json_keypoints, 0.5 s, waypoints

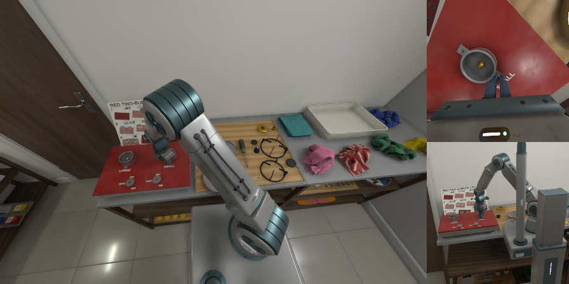R 422 353 91, 0 0 -100, -71 -71 0, 8. Base. Camera -1 143 759, 63 -6 -78, -9 -100 0
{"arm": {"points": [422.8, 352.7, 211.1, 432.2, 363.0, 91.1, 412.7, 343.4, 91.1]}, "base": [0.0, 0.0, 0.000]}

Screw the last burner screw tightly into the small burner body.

{"arm": {"points": [421.1, 347.3, 211.7, 418.2, 369.2, 91.8, 422.6, 326.8, 91.5]}, "base": [0.0, 0.0, 0.001]}
